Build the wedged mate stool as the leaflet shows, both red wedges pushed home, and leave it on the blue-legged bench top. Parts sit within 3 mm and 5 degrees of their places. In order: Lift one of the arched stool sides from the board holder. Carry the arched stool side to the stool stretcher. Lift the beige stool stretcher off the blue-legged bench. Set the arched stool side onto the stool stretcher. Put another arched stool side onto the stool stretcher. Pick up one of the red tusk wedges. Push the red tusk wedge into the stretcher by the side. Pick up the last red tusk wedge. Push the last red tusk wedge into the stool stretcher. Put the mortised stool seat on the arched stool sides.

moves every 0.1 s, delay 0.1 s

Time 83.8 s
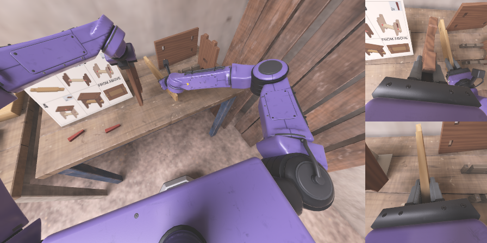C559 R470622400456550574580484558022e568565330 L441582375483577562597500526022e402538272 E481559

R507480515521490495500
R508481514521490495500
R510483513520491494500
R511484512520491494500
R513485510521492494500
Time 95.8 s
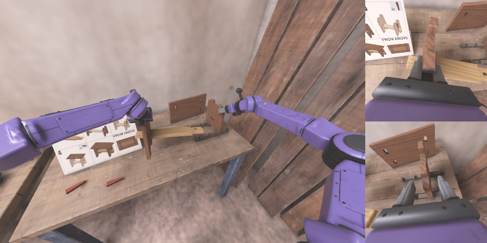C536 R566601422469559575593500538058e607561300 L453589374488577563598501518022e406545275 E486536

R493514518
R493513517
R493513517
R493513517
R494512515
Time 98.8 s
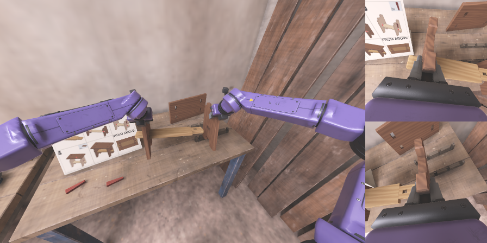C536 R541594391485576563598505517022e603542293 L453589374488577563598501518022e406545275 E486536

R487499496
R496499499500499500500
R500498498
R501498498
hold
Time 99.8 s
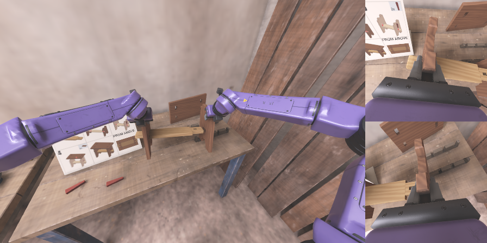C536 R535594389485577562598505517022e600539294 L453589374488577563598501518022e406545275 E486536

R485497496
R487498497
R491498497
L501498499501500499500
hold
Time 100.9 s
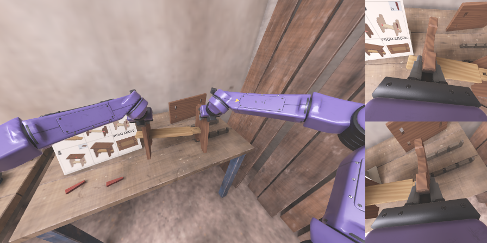C536 R526592387486576563598504517022e593536296 L453589374488577563598501518022e406545275 E486536

R474492494501500498500
R477493494
R481495495
R484496496e487494502
R490497497
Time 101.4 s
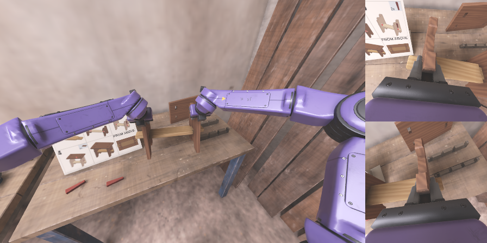C536 R516590385488577563599501517022e587533298 L453589374488577563598500518022e406545275 E486536

hold
L502497498
hold
hold
hold
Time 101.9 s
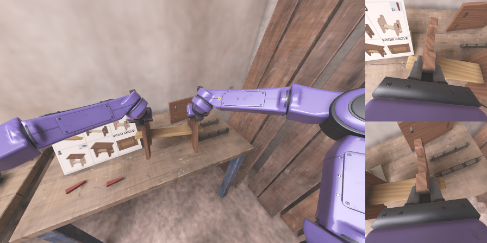C536 R514590385488577563598500517022e584532298 L453589374487577563598501518022e406545275 E486536

R500504495505500503500 L502505495506500499500
R502511492511499504500 L504512491511500500500
R504521488515499504500 L505523487516500500500
R504527485516499503500 L506529485517500501500
R502534486514500503500 L505536486514500500500
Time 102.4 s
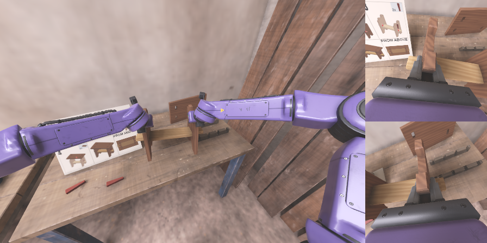C536 R515597383486565574598501518022e588532297 L454596371486565574598500519023e401547273 E486536

R500537489510499503500 L504539490510500500500
R500534493505499502500 L503535494506500499500
R500528496 L503528497
R500520497 L503520498
R499514497 L503513498
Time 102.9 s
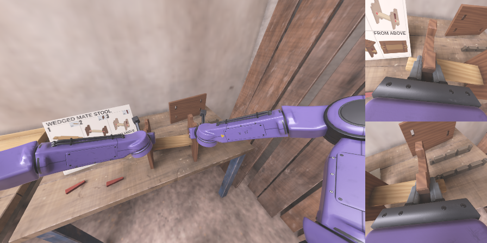C536 R515610380485558580598500519022e588536300 L454610369485558580598499519023e400552274 E486536

R499507497 L502507498501501499500
R499506498498500501535 L502506499499501499535
hold
R500504501498500500500
hold
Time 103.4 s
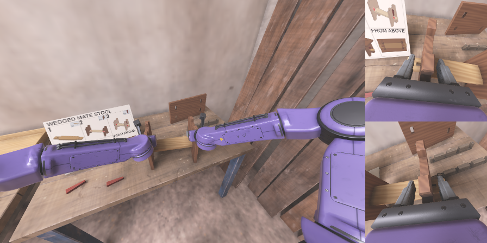C536 R515613380484558580598501519057e588538302 L455613369486558580598499518058e400554275 E486536

R501500499500500500500
hold
R500500500
hold
hold
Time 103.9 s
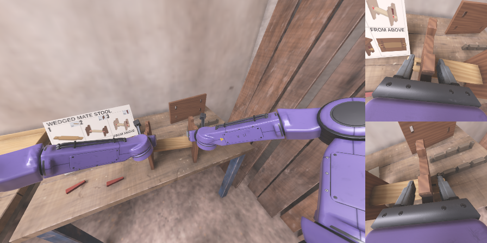C536 R515613380484558580598501519057e588539302 L455613369486558580598498518058e400554276 E486536

hold
R503490486 L502490486
R506479472 L505479472
R510466457 L507467456
R514460453499499499500 L507462448499500499500
R522456470496494497500 L501462448493503497500
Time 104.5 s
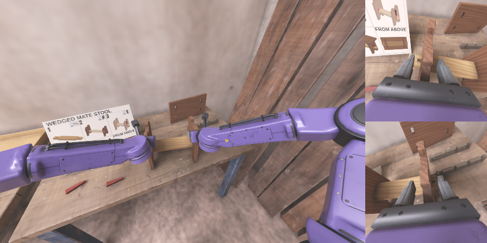C536 R517607372484558580598501519057e593535296 L456607361487558580598498518058e398549271 E486536

R530455494493489495500e548515464 L492466453487505495500
R535455515491484493500e549534476 L481472460481508494500
R535456522489481493500e541542489 L473477464479510494497
R530460522489480494500e525535498 L462484469479513494500
R520465517489479495500e511521504 L452491474481514496500
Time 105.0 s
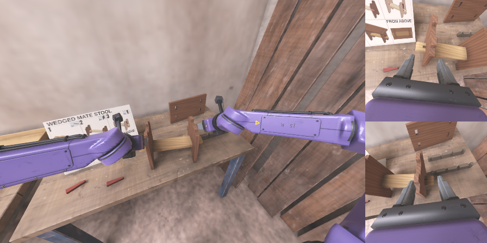C536 R530586370475568569593496537057e613545283 L450592340498574567599494509055e382546251 E486536

R501477509491477498500e499508508 L441502481484515498500
R483488501493477500500e493500511 L436509489487515500500
R467502489493477501500 L434518497490515502500
R459511479494477500500 L435523503493514503500
R456517470494476499500 L436527506495513504500
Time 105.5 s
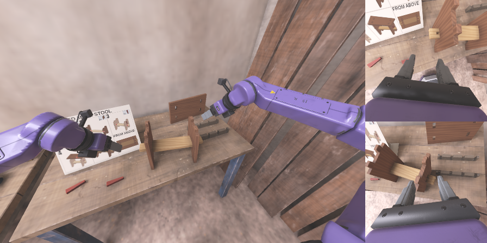C536 R529579372458576550577501564057e612547287 L428594334512586550599492490055e373554238 E486536

R457519466494476497500 L437529506496513504500
R459520462494477496500 L438531505497514505500
R462521461495478495500 L439533503497516505497
R468519464496481495500 L441535499497518505500
R475515471496484495500 L442537496497519504500
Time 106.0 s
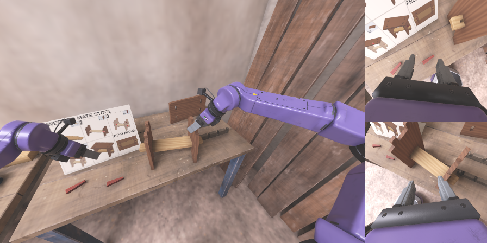C536 R511587358449582526551504586057e606545293 L400607336516590541595497469051e369562232 E486536

R485508482 L445539492497520504500
R493504491 L447541489497521504500
R499501498500499500500 L451542485497522504500
L456543483497523504500
L469547486497519503500
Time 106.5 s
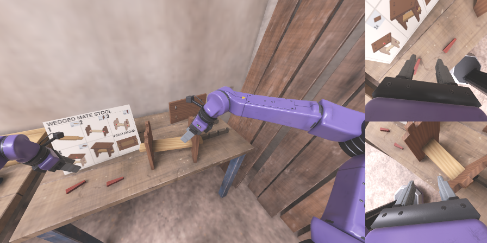C536 R504591350449585516538505592057e603544296 L374626332523593530579500439052e368568232 E486536

L481551491498514502500
L494549498499508502500
L501542503
L504526504500501501500
hold
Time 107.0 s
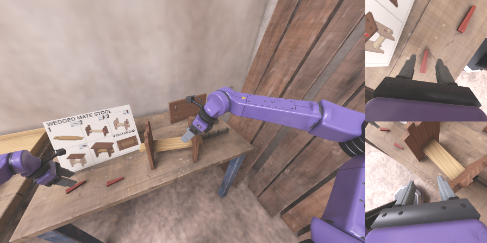C536 R504591350449585516538505592057e603544296 L368646330525594523568500427052e369572238 E486536

hold
hold
hold
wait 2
R500501501 L500500501
hold
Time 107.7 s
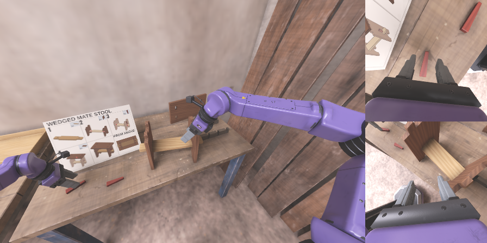C536 R504591350449585516538505592057e603544296 L368648330525594523568500427052e369573238 E486536

hold
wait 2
E502501
E519506
E549515
E582525
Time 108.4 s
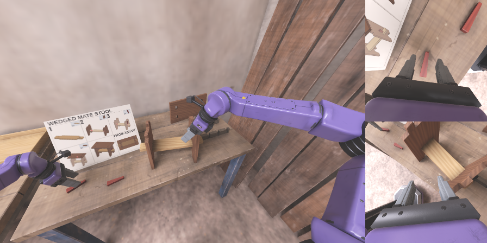C537 R508591350450585518541505591057e604544293 L372648334525594523566500425052e369572242 E488537

E603532
E603532
E579525
hold
hold
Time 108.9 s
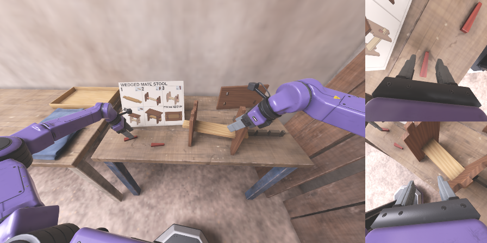C545 R560588336463585538577505564057e622541242 L431645382533594509526500403052e388570300 E514545

hold
hold
hold
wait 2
L501508500
L503517500
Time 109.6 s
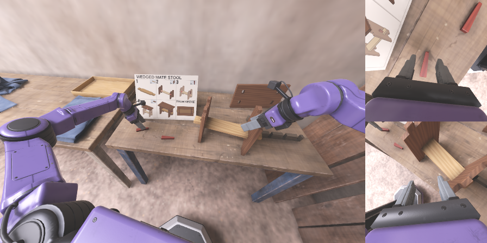C546 R565588333464585540580505560057e622541237 L438645385533594508522500402052e391569305 E516546

L504523501
L504522501
L503514501
hold
hold
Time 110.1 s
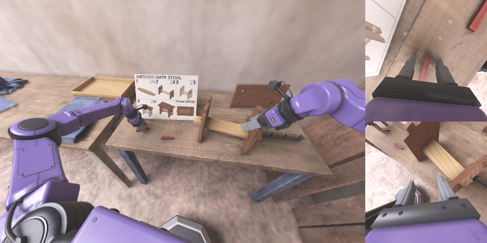C546 R565588333464585540580505560057e622541236 L439653385533594507522500402052e393572307 E516546

L500500499500500500460
L500500500500500500460
L500500500500500500460
L500500500500500500480
hold
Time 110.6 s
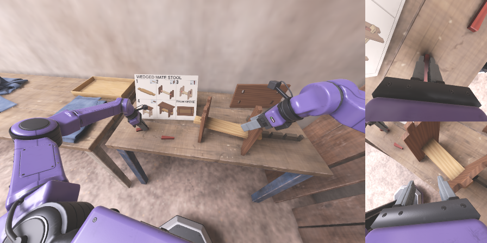C546 R565588333464585540580505560057e622541237 L439653385533594508522500402014e393572307 E516546

hold
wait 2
R491497499502497496500 L502483499
R482495498505494492497 L506467497498499500500
R472492497508491487500 L517453492495497501500
R468491496509490485500 L530453484491495502500
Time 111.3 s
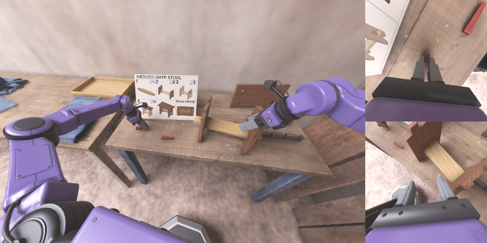C546 R561587333468585541577499564054e621539237 L440646384533594507522499403014e392570306 E516546

R466491496509489484500 L543456479488494503500
R466491496509489484497 L550460476486492503500
R465490496510489484500 L552463474485492503500
R464490496510488484500 L553464473485491503500
R464489496510488484500 L553464473486492503500
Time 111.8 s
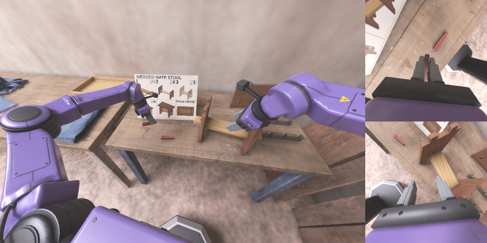C546 R544582331482585550560469574051e610527242 L461626374529595491534481408014e399560310 E516546

R464490496509488484496 L553463474486492503500e527485514
R465490497510489484500 L553464474486492503500
R464490497510489484500 L553463474485491502500
R464489497510489484500e462477503 L553464474485491502500
R464489496510489484497 L553463474485492502500
